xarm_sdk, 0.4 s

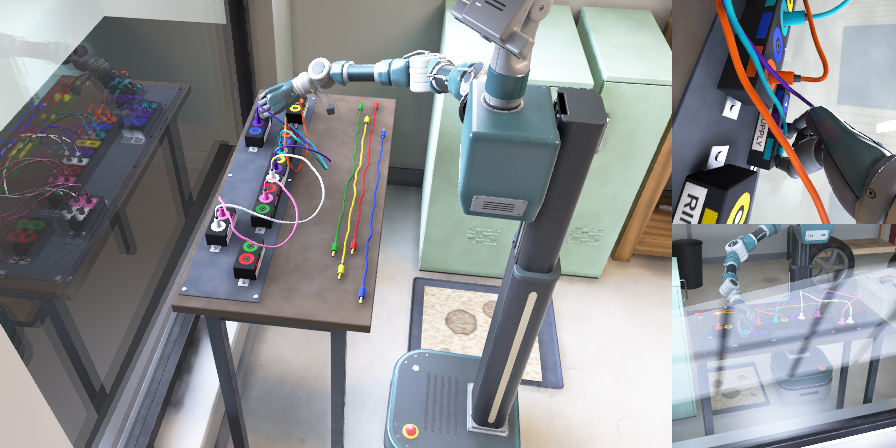R 671 -500 55, 69 -33 -65, 47 88 4, 7, tips 13 31 124, 15 63 125, 6 44 74, -9 40 66, -21 39 60. Base. Camera 196 1061 1120, 12 -72 -69, -99 -16 0
arm.set_servo_cartesian([670.8, -500.0, 55.0, 176.3, 49.5, 149.3])
arm.set_gripper_position(66)
arm.move_thumb(13.0, 31.0, 124.0)
arm.move_index(15.2, 63.3, 124.9)
arm.move_middle(6.3, 43.5, 73.8)
arm.move_ring(-9.5, 40.1, 65.9)
arm.move_little(-21.3, 38.8, 59.8)
base.move(0.0, 0.0, 0.0)

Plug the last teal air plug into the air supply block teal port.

arm.set_servo_cartesian([669.4, -497.4, 54.7, 176.1, 44.0, 144.8])
arm.set_gripper_position(103)
arm.move_thumb(17.9, 28.8, 125.1)
arm.move_index(14.4, 66.1, 125.3)
arm.move_middle(6.2, 43.7, 74.0)
arm.move_ring(-9.5, 40.2, 66.0)
arm.move_little(-21.1, 38.7, 59.8)
